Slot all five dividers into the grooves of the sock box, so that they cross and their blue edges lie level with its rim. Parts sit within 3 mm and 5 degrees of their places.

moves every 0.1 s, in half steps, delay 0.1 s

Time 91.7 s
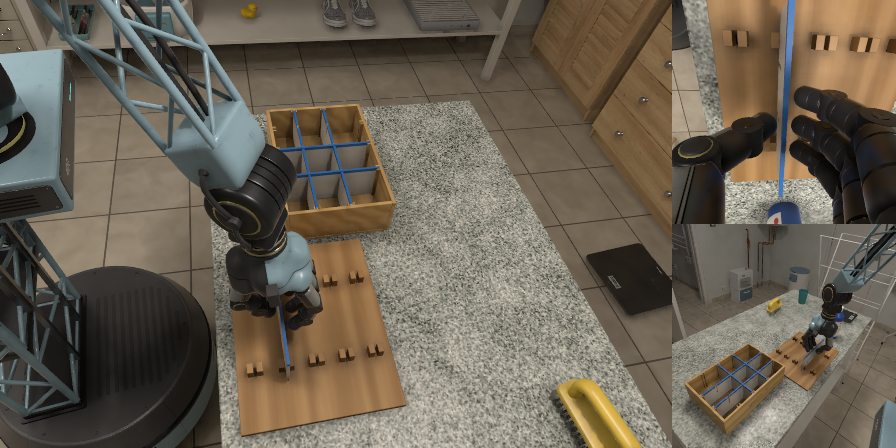C552 R490669335510599502598490519013t500481676i530518678m500517678r470518678e420504350

hold
Rt500503500i500497500m500496500r500496500
Rt500505500i500496500m500495500r500495500
Ri500496500m500495500r500495500
Rt500504500i500495500m500495500r500495500
Rt500504500i500495500m500495500r500495500
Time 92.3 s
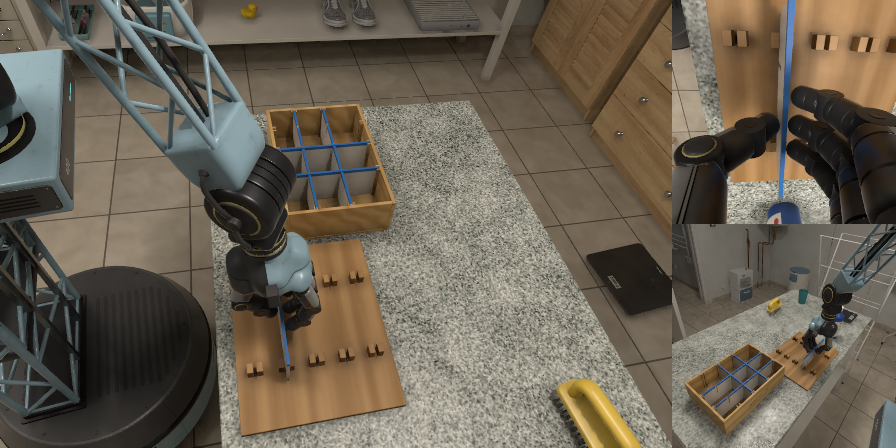C552 R490669335510599502598490519006t500484676i530514678m500513678r470514678e420505350

Rt500504500i500495500m500495500r500495500
Rt500499500i500495500m500499500r500499500
Rt500504498i500498499m500497499r500497499
Rt500513493i500495497m500493496r500493496
Rt500522489i500491495m500489495r500489495
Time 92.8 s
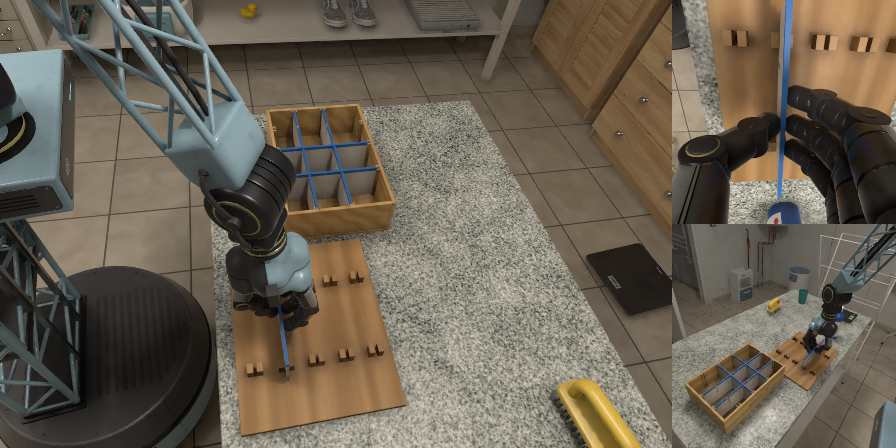C552 R490669335510599502598490519001t500485676i530509678m500510679r470510679e420505350

Rt500523488i500490495m500488494r500488494
Rt500522489r500489495
hold
hold
R500488500
R500474500
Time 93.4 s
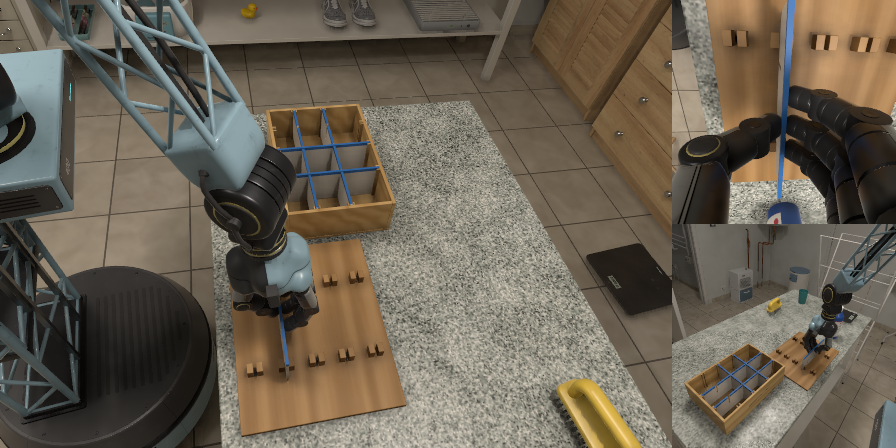C552 R490669335510599502598490519000t500488675i530509677m500509678r470509678e420505350

R500450500
R500432500
R500418500
R500420500
R500434500
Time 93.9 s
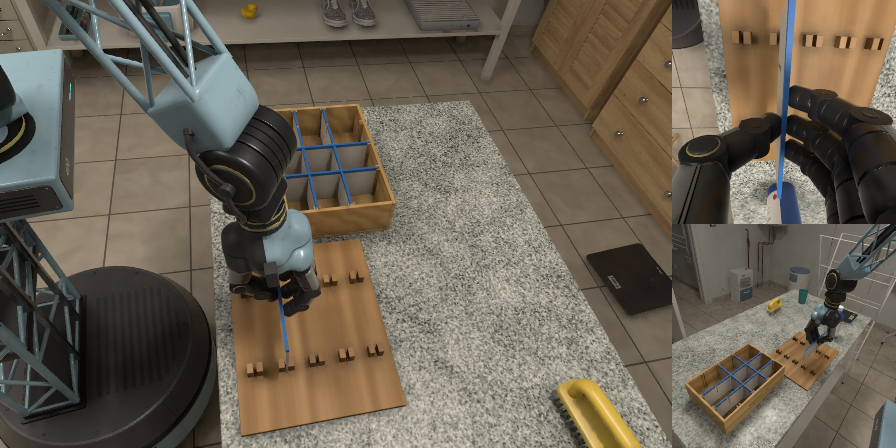C552 R490654335510599501598490519000t500488675i530509677m500509678r470509678e412499355

R502454500
R500476500
R500492500
hold
hold
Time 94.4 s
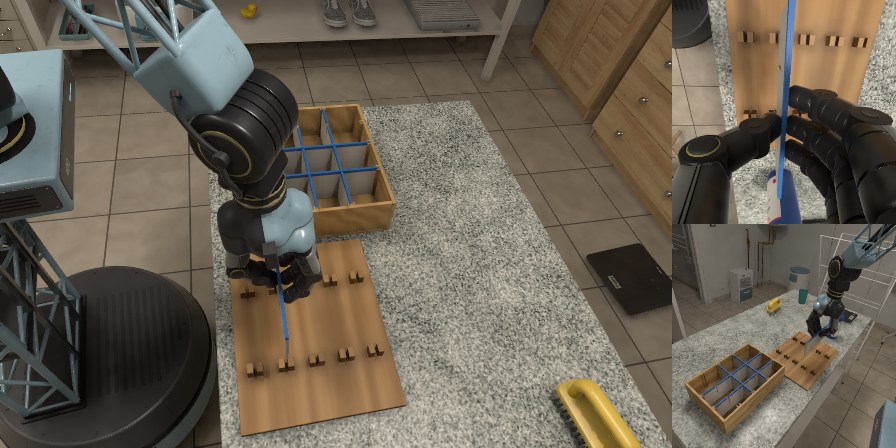C552 R490646335510599502598490519000t500488675i530509677m500509678r470509678e405496359

R501498504500498500500
R502496514500494500500
R506492538500484502500
R509490563498474502500
R514490592498464502500
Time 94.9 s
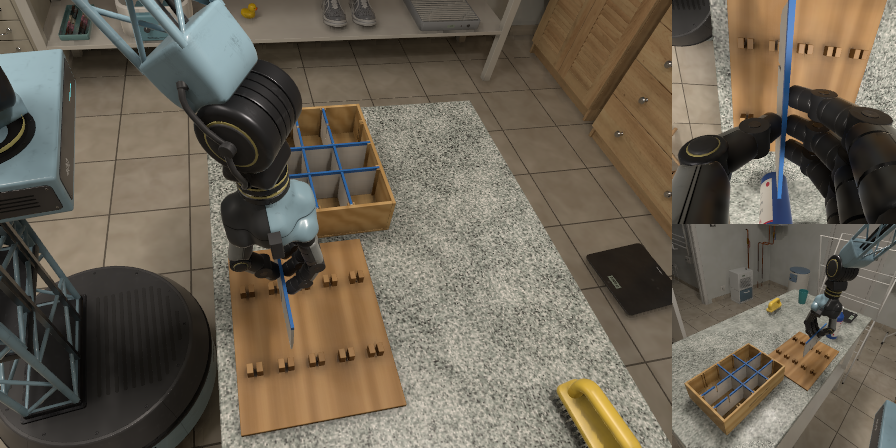C552 R491645339509600502596490526000t500488675i530509677m500509678r470509678e405495360

R514492614500454502500
R518494631500448502500
R519496637500444502500e515502519
R520498640500444502500
R519500637502444502500
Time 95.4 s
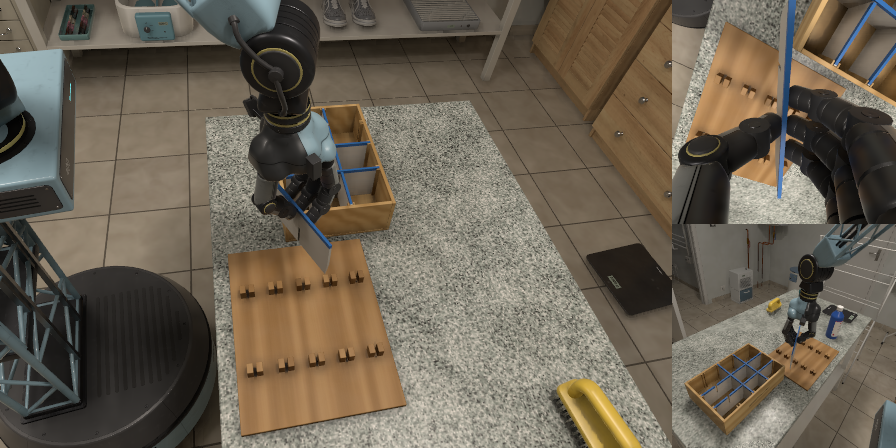C552 R495644370506600504577493563000t500488675i530509677m500509678r470509678e407494367

R520502640502444502500
R520502640502442500500
R520500640502444500500
R518500639504444501500
R518504641504444501500
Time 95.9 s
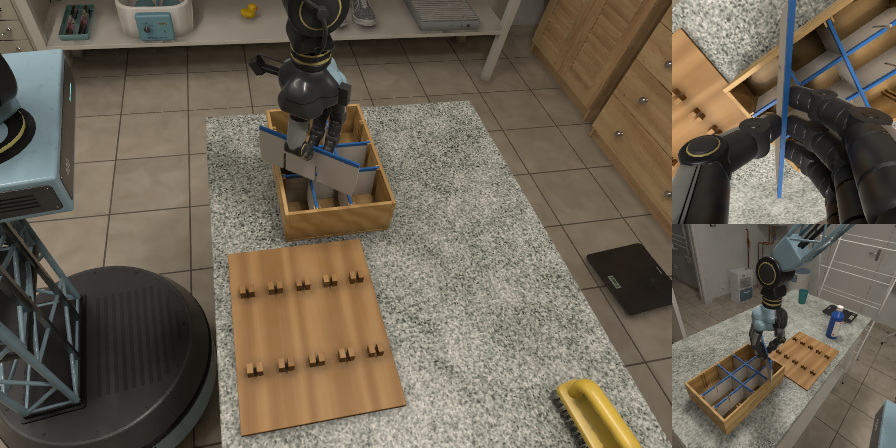C552 R499644405503600506539494592000t500488675i530509677m500509678r470509678e416497372

R520508638504444501500e565530509
R519508633504446499500e567534512
R517508625504450499500
R512508604504458499500
R510508579504468499500
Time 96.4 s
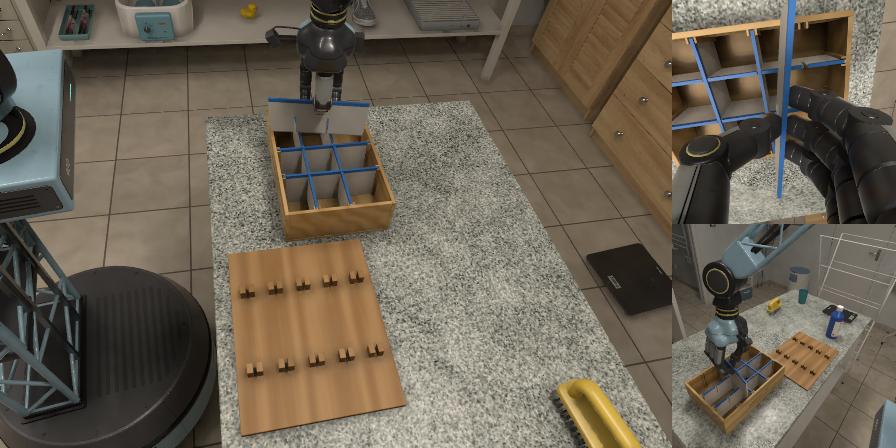C552 R504646438499600508493492599000t500488675i530509677m500509678r470509678e431504376

R508508544502482498500
R502504523502490498500
R501502508
hold
hold
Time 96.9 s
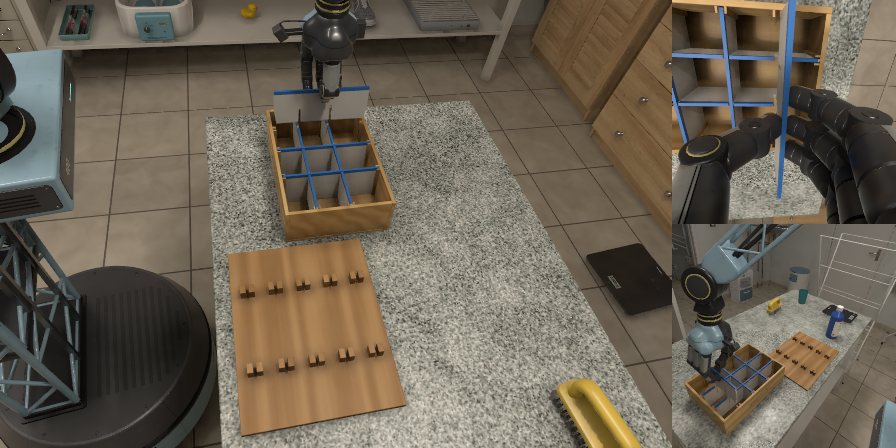C552 R505647447498600509480490598000t500488675i530509677m500509678r470509678e438508379

hold
hold
R498502498
R496508497502498500500
R494510497
R496512497
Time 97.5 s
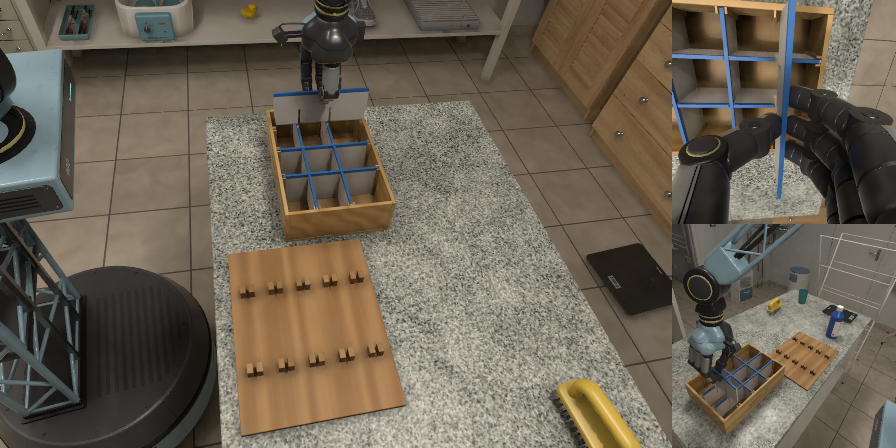C552 R504648446498599510480490597000t500488675i530509677m500509678r470509678e438508378

R498512498
R498512500
R500512500
R500512500
R500512500
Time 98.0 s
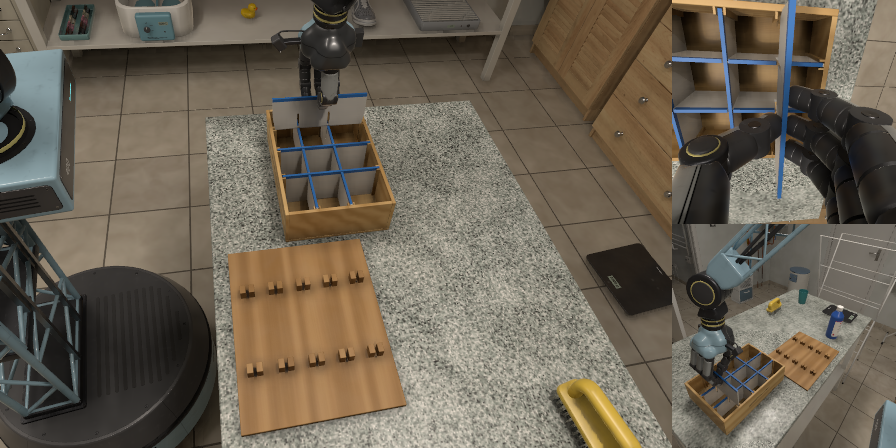C552 R504651446498599511480489597000t500488675i530509677m500509678r470509678e439509378

R498512498
R498510500
R500512500
R502512500
R500512500
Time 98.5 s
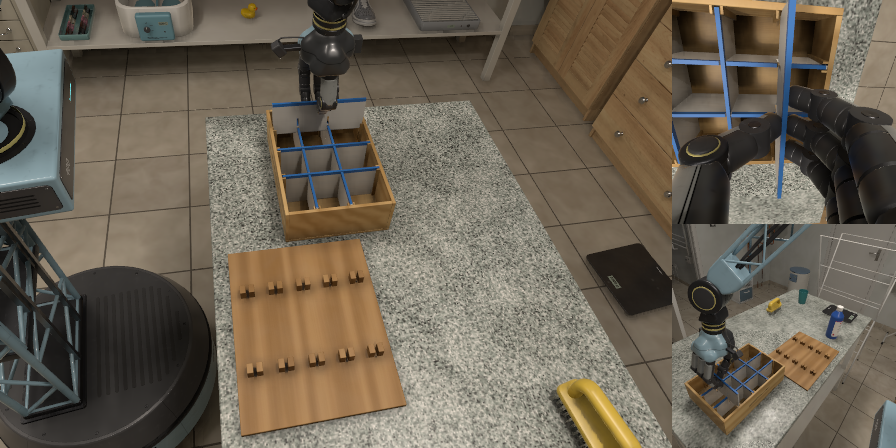C552 R504654446498599510480489597000t500488675i530509677m500509678r470509678e441511378

R500510500
R500510500
R500512500
R500512500
R500512500
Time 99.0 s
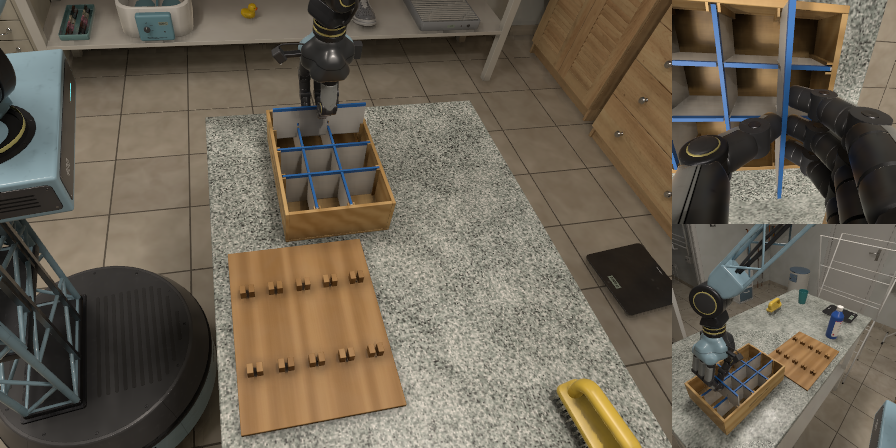C552 R504657446498599510480489597000t500488675i530509677m500509678r470509678e443512379

R500512500
R500512500
R500512500
R500512498
R498512498
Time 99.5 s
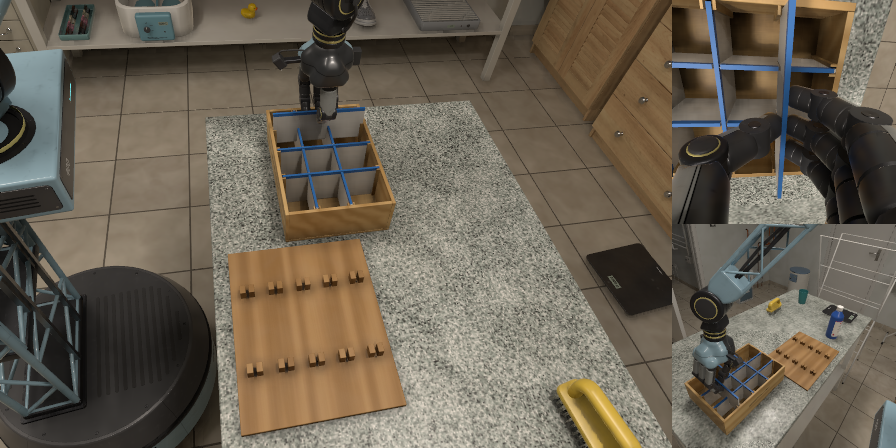C552 R504660446498599510480489597000t500488675i530509677m500509678r470509678e445513379

R498510500
R498510500
R500512500
R500514500
R500512500
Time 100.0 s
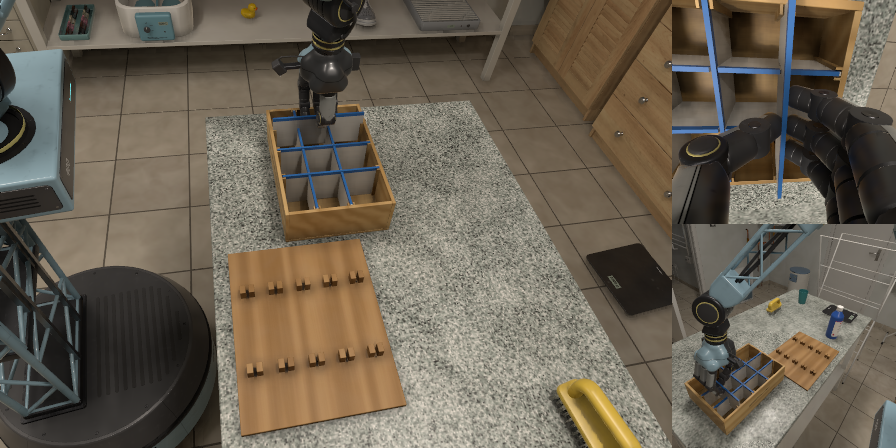C552 R504663446498599511480489597000t500488675i530509677m500509678r470509678e446514380

R500512500
R500510500
R500512500
R500512500
R498512500
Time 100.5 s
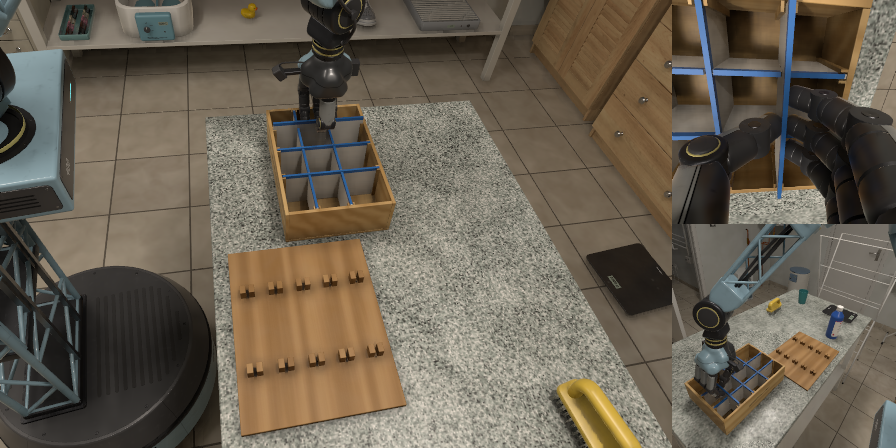C552 R504667446498599510480489597000t500488675i530509677m500509678r470509678e448516380

R500512500
R500512500
R500512500
R498510500
R498508500
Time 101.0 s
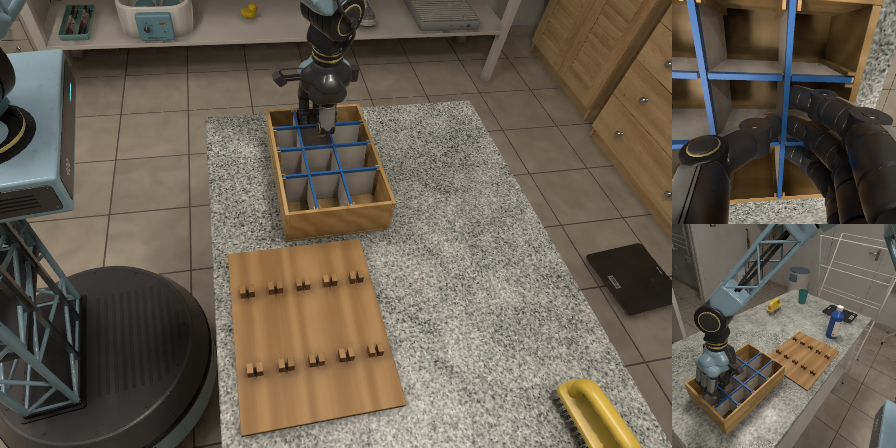C552 R504670446498599511480489597000t500488675i530509677m500509678r470509678e450517381

hold
R500502498
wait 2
R500502500t500513494i500494497m500493497r500493497
Rt500502499i500499499m500499499r500499499
Rt500499500i500501500m500501500r500501500
hold
Rt500499500i500501500m500501500r500501500
Rt500499500
R500500500t500496500i500504500m500504500r500504500
Rt500495500i500504500m500504500r500504500
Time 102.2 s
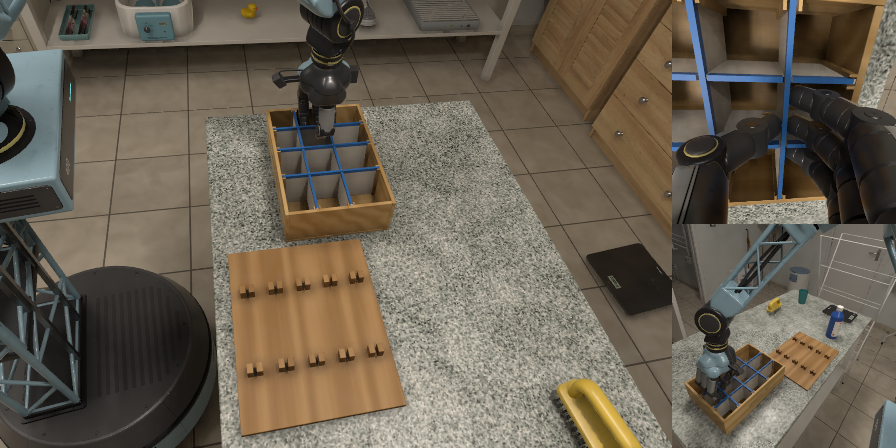C552 R504670446498599510480489597002t500486675i530512677m500511678r470511678e451518381

Ri500503500m500503500r500503500
Rt500498500i500503500m500503500r500503500
Rr500503500
Rm500502500
hold
